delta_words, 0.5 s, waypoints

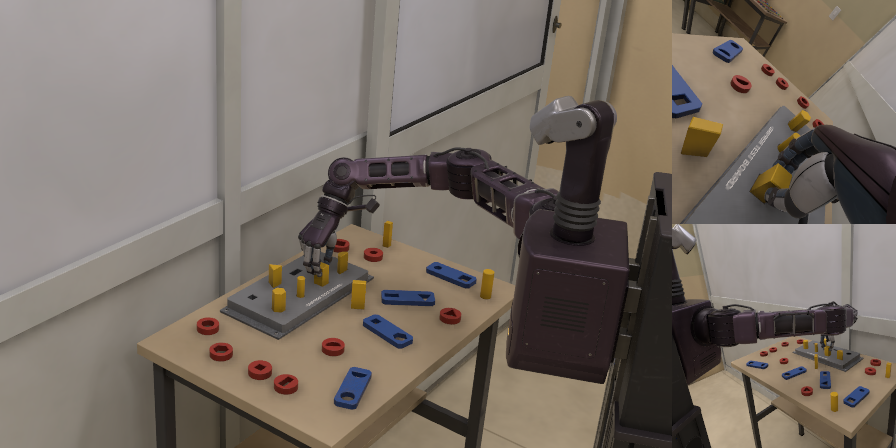R 16 990 1785, 3 100 -1, -60 1 -80, 17, tips 13 24 104, 20 54 105, 6 54 105, -9 35 47, -18 35 43. Base. Camera 1051, 2 44 90, 100 -5 0

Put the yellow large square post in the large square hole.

R right 1 up 3 open 5t500496500i500503500m500503500r500500500l500500500
